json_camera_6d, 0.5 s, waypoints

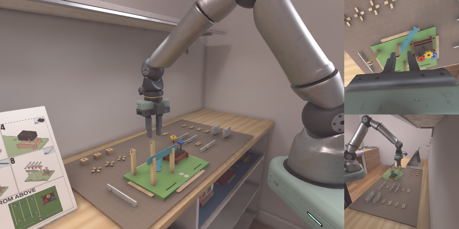R -65 67 742, 0 97 23, 78 -15 61, 29. Base. Camera 1202, 0 -96 -27
{"arm": {"position": [-0.065, 0.067, 0.742], "rotation": [-0.628, -0.183, 0.757, 0.778, -0.147, 0.610], "gripper": 0.029}, "base": [0.000, 0.000, 0.000]}

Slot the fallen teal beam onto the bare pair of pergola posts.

{"arm": {"position": [-0.054, 0.073, 0.792], "rotation": [-0.154, -0.125, 0.980, 0.988, -0.024, 0.153], "gripper": 0.032}, "base": [0.000, 0.000, 0.000]}
